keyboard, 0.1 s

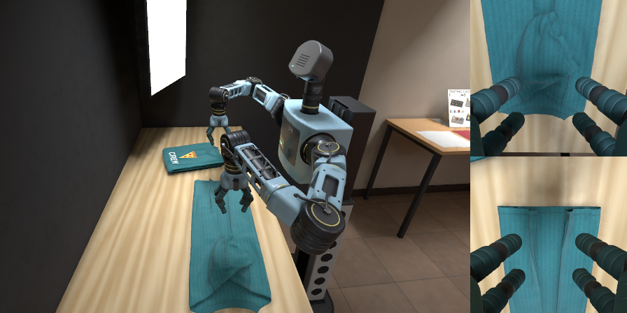R -59 537 1127, 0 100 0, 99 0 13, 46, tips 18 -31 131, 19 31 131, -19 31 132, -19 -31 131. L 13 538 652, 0 100 -1, 99 0 13, 46, tips 19 31 131, 19 -31 131, -19 -31 131, -19 31 131. Base. Camera 778, 2 48 88, 100 -4 0

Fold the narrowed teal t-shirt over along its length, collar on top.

R> s1 L> s1 B -1 -2 0.2
